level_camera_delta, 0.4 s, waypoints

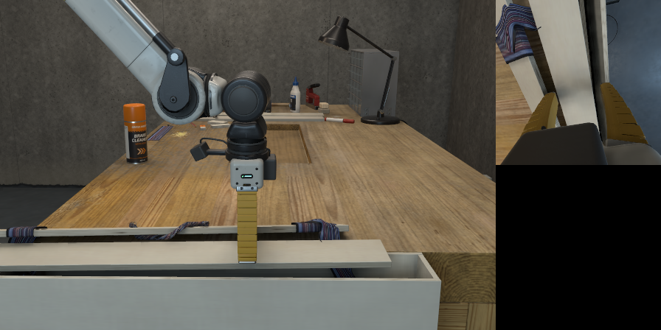R -1 352 830, 0 100 9, -1 9 -100, 86. Camera 478, 0 24 97, 100 0 0

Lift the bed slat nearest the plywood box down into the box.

R502511512500500500499
